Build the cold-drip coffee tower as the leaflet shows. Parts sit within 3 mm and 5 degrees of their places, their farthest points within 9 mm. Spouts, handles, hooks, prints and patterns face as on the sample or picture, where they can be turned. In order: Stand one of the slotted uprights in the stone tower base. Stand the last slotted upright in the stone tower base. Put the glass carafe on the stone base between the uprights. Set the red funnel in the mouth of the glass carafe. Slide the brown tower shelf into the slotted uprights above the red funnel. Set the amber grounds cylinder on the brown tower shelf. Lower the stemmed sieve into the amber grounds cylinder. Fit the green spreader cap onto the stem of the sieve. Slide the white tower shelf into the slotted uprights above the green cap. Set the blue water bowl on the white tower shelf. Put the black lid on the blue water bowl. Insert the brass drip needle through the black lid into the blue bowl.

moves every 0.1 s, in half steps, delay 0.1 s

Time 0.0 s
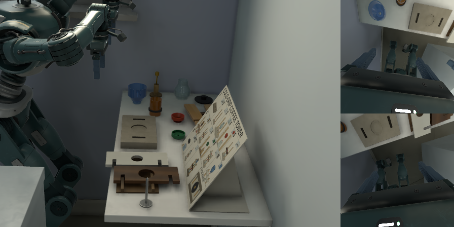C525 R444653653501600500496500400110e430608581 L449641720500600500497500400110e425583791

hold
B501498500
B505494501
B510489502
B515484503
B519478504
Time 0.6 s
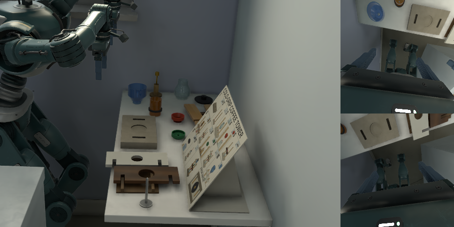C525 R448652649501600500497500400110e434608577 L452641716500600500498500400110e428583787

B523474504
B527470505
B529467505
B531465506
B532464506
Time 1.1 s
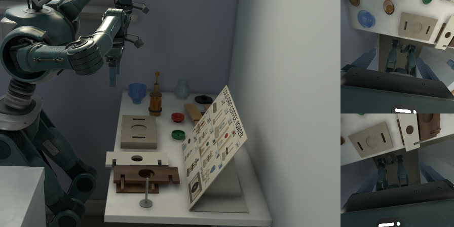C525 R463652634501600500499500400110e451608561 L466641701500600500500500400110e440583771

B532465506
B531465506
B530466506
B528468506
B525472505
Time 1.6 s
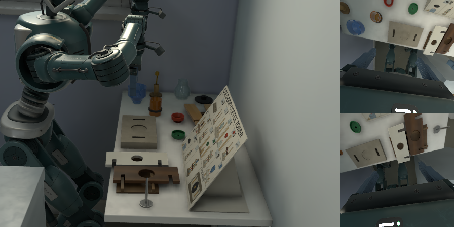C525 R481653617501600500501500400110e470608544 L482641684500600500502500400110e455583754

B521476504
B517481503
B513486502
B508491501
hold
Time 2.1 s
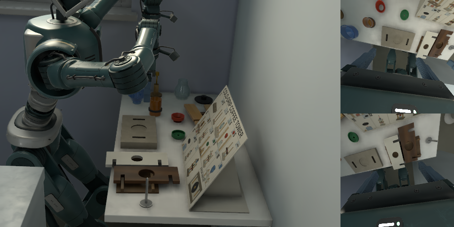C525 R490653608501600500502500400110e480608535 L491641675500600500503500400110e462583745

hold
hold
hold
hold
hold
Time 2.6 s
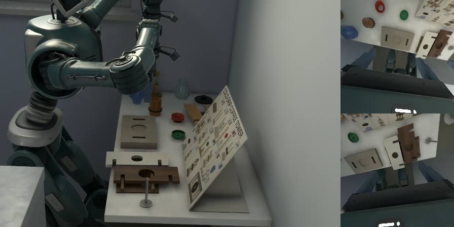C525 R490653608501600500502500400110e480608535 L490641675500600500503500400110e462583745

hold
L500500500500500500462
hold
hold
hold
hold
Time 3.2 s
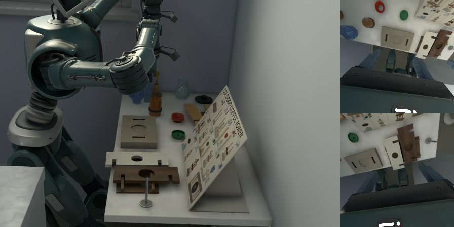C525 R490653608501600500502500400110e480608535 L490641675500600500503500400081e462583745

hold
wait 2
L503500500
L512500499500498497500
L526500498499492496500e512508496
L545502496498486491500e522518496
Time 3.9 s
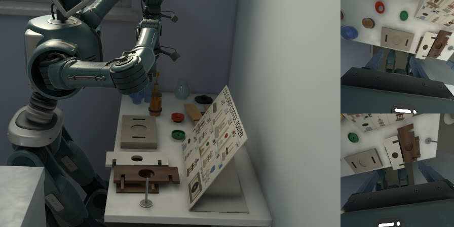C525 R490652608501600500502500400110e480608535 L492641675502600500505500400072e463584745

L565504496499482488500e531526491
L583506497499476486500e537532489
L599510497498468484500e543540487
L610516501497462482500e546548485
L619524510495456481500e548558483
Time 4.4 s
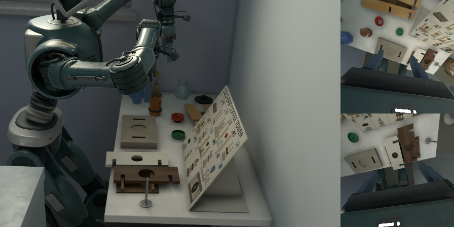C525 R490652608501600500502500400110e480608535 L513643675513599500527497404072e474593741

L625532518497450480500e547566482
L626544529498444481500e545574480
L620558541499440483500e541584481
L613572555501436484500e535588480
L598586566502434486500e528592481
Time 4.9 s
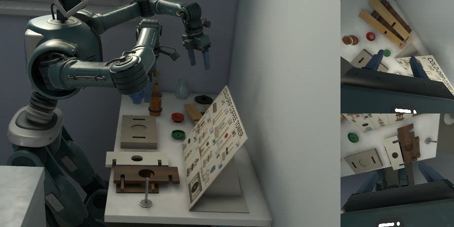C525 R490653608501600500502500400110e480608535 L546655683527596510569488429072e486614735

L580596575506434488500e521594481
L559606583511436491500e513592480
L539612586512438493500e508586481
L520610585515442496500e501582482
L504604580516448498500e495574484
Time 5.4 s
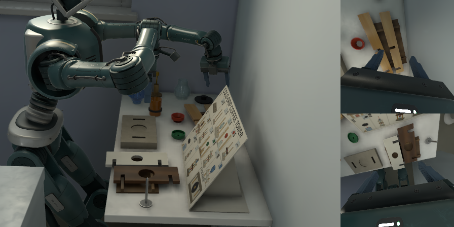C525 R490653608501600500502500400110e480609535 L562682704522592533596485478072e490638730

L491594573517456499500e491570485
L482582562516464501500e490560487
L481566550513472500500e491544492
L484546535510480500500e492532493
L487528520506488501500
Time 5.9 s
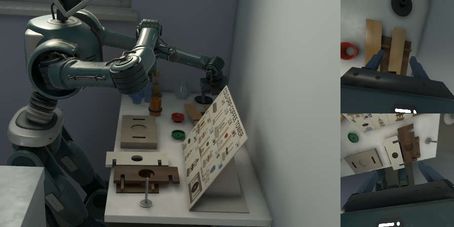C525 R490652608501600500502500400110e480608535 L558704721507586550598486511072e487652727

hold
L500502503
hold
hold
L510500480
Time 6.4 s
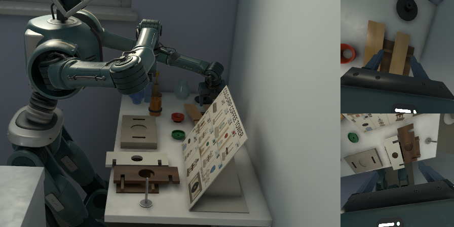C525 R490653608501600500502500400110e480608535 L557707723505585552598486514072e487653726

L521500459503500500500
L527500446
L528498448
L521500461
L513500477
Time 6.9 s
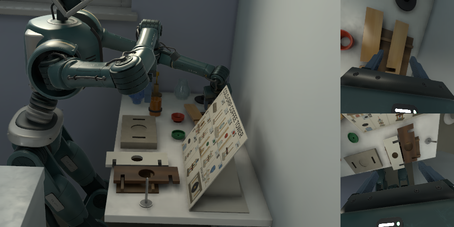C525 R490653608501600500502500400110e480608535 L563707712505585553598486514072e492650711

L505500491
hold
hold
hold
hold
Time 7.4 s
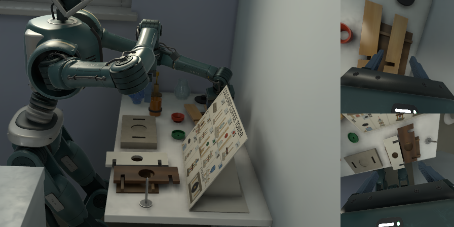C525 R490653608501600500502500400110e480608535 L564707710505585553598486514072e493650709

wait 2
L502520506
L502540509
L502550506
L501550502
L500542500
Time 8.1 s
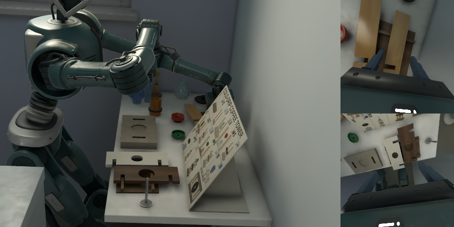C525 R490653608501600500502500400110e480608535 L565715712505585553598486514072e492653705

L500528500
L500512500
hold
hold
L500500500500500500466
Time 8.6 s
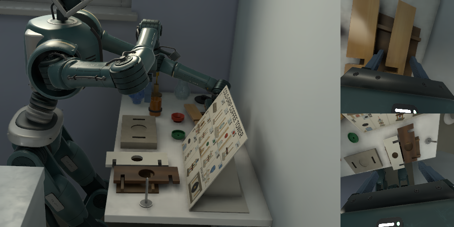C525 R490653608501600500502500400110e480608535 L564720712505585553598486514072e492654703

hold
hold
hold
hold
hold
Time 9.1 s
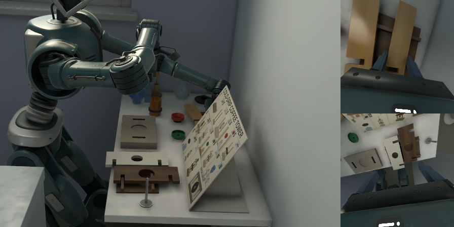C525 R490653608501600500502500400110e480608535 L564720712505585553598486514050e492654703

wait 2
L500476500497500500500
L499450498493502500500
L494426495482502499500
L486412488470502500500
L475406484463504501500
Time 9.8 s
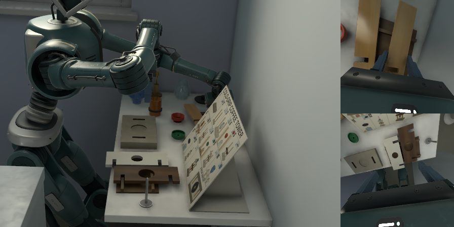C525 R490653608501600500502500400110e480608535 L563709711506589544598486514050e491650717

L466406478461504502500e481486573
L455412474461504505500
L448420469461504505500
L439428464462502504500e474488558
L430436455462502504500e470478563
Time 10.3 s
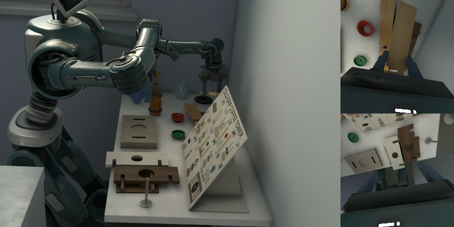C525 R490653608501600500502500400110e480608535 L552686703505599510599493514050e485647735

L423448446460502503500e466478564
L418460439460502503500e463492556
L414472435460502503500
L413480433460502501500
L412486432460502501500
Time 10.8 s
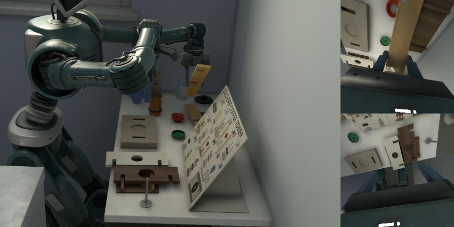C525 R490653608501600500502500400110e480608535 L531675688504596474599499513050e474648749

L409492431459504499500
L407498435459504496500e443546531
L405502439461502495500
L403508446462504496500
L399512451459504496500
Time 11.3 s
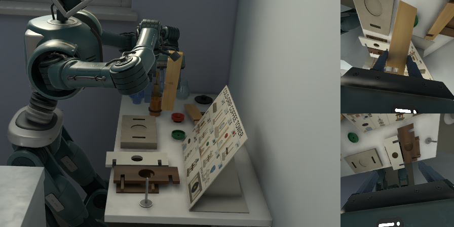C525 R490653608501600500502500400110e480609535 L506674670507581442599499511050e458658759

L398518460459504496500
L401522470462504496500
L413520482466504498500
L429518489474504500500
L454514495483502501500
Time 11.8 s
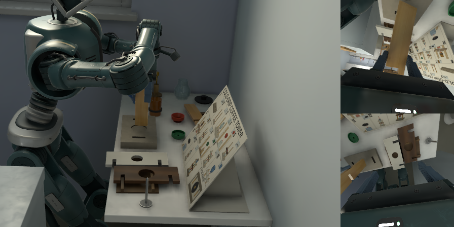C525 R490652608501600500502500400110e480609535 L481679662506557418600499507049e433657769

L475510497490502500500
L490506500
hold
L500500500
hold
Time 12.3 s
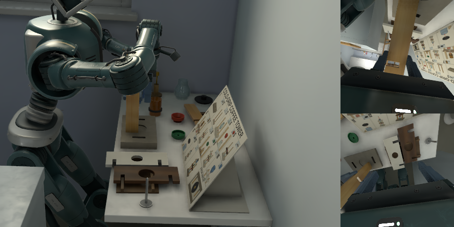C525 R490653608501600500502500400110e480609535 L476681661505552414600499506049e430656770

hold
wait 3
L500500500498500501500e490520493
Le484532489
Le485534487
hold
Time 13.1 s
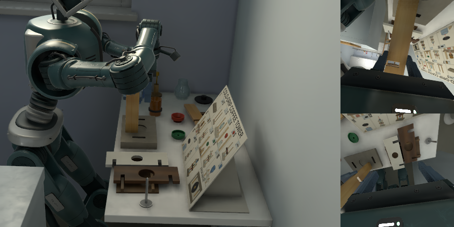C525 R490652608501600500502500400110e480608535 L476681661505551414600499506049e428661768

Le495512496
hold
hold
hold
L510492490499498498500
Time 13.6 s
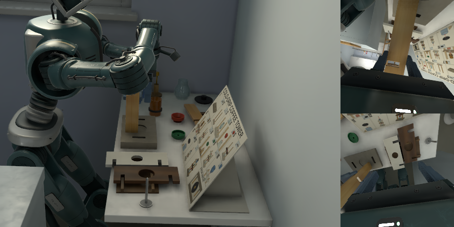C525 R490653608501600500502500400110e480608535 L476681661505551414600499506049e427663767

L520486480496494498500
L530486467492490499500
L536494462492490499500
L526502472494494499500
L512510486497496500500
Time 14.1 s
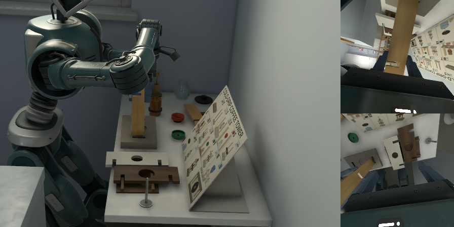C525 R490653608501600500502500400110e480608535 L483679654511547412599499512049e434672761

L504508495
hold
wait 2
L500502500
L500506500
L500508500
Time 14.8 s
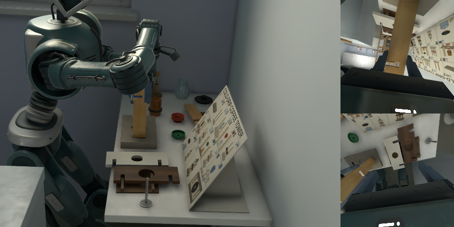C525 R490653608501600500502500400110e480608535 L483680653512546412599499513049e433673760

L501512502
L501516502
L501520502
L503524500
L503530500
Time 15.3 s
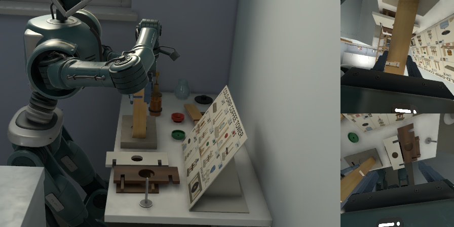C525 R489652608501600500502500400110e480608535 L483681653513545412599498513049e432672760

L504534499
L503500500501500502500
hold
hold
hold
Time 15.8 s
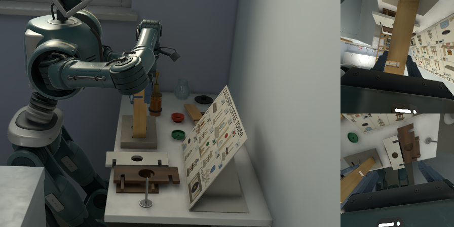C525 R490653608501600500502500400110e480609535 L483681653512545412599498513049e433673760

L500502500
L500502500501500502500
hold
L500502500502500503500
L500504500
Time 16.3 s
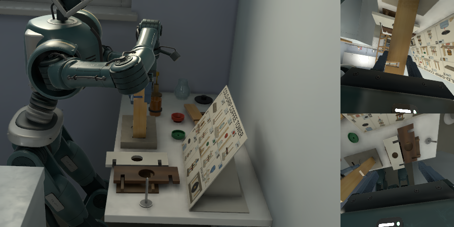C525 R490652608501600500502500400110e480608535 L483681653512546412599498513049e433673760

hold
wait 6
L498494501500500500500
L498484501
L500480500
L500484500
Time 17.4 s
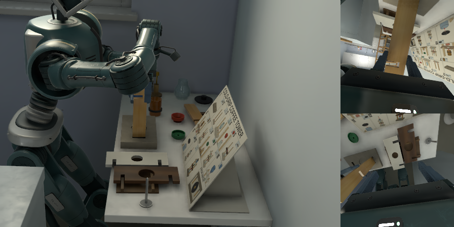C525 R490653608501600500502500400110e480608535 L483679653512546412599499513049e434672760

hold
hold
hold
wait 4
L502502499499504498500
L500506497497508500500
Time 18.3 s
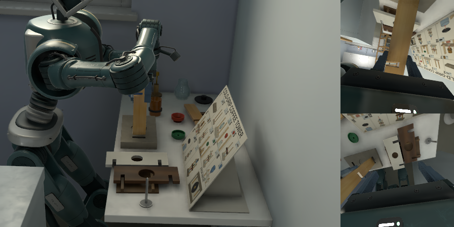C525 R490652608501600500502500400110e480608535 L483677653512546412599499513049e434672760

L500512497498508501500
L500514500
hold
hold
L500500500
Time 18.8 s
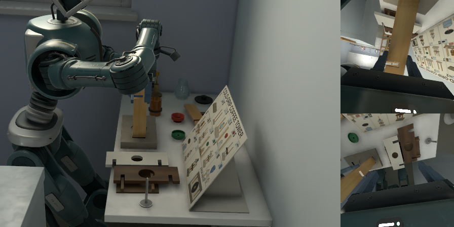C525 R490653608501600500502500400110e480608535 L483680653508545411600499509049e434673760

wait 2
L500504500
L500508500
L500510500
L500512500
L500516500
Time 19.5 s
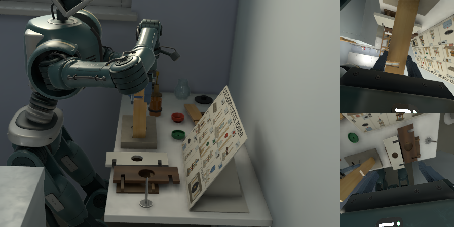C525 R490652608501600500502500400110e480608535 L483681653508545411600499508049e434673759

L500520500
L501524502
L503526500
L503530500502498503500
L504534499
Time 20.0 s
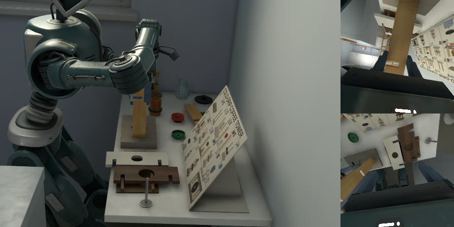C525 R489652608501600500502500400110e480608535 L483681653508544410600498508049e433673760

L504500499501500502500
hold
L503500498504498502500
hold
hold
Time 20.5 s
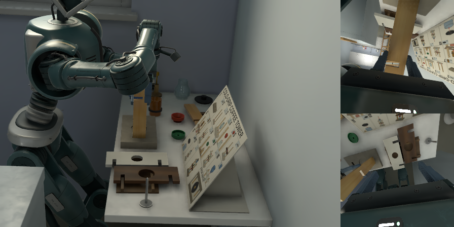C525 R490653608501600500502500400110e480609535 L483681653507544411600499508049e434674759

hold
L501502502
L501502502503498500500
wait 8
L500502500501498502511
hold
hold
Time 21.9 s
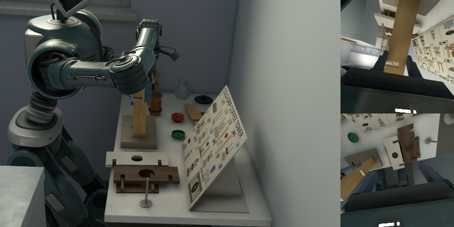C525 R490653608501600500502500400110e480608535 L483682653507545411600500508057e434674759

hold
hold
hold
L500504497504502499500
L501510494507502500500
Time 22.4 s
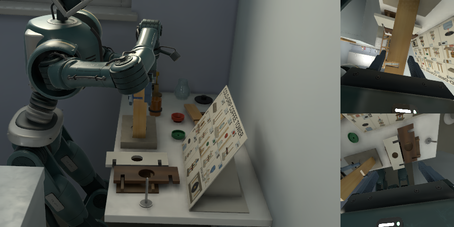C525 R490652608501600500502500400110e480608535 L483682652507546412600499508060e435674759

L501512492507502500500
L498512491507502500500
L500510493507502500500
L499506496
L500504497
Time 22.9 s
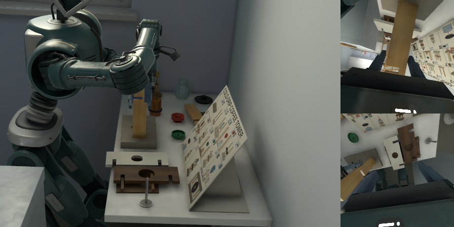C525 R490653608501600500502500400110e480608535 L483685651506551414600498506060e438675757

hold
L500500500
L500500500500500500478
hold
L500500500
hold
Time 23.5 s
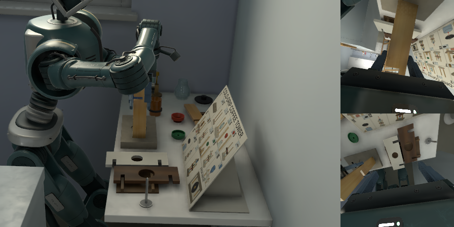C525 R490653608501600500502500400110e480608535 L483685650506551414600498506050e438675757

hold
L500504500
L500508500
L500514500
L500518500
L502522499
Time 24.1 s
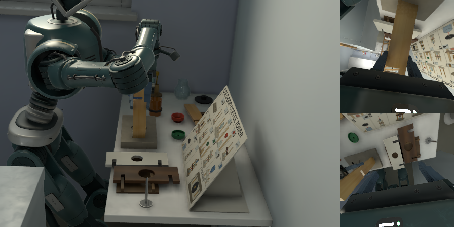C525 R489652608501600500502500400110e480608535 L483685651506551414600498506049e437675757

L502526499
L502528499
L502528499
L502526499
hold
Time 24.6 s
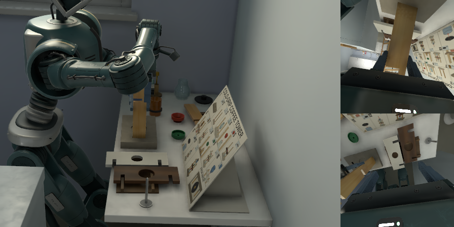C525 R489653608501600500502500400110e480608535 L483687651506551414600498506049e436676757

hold
L502526499
L502530499
L502532499
L502530499
L502530499
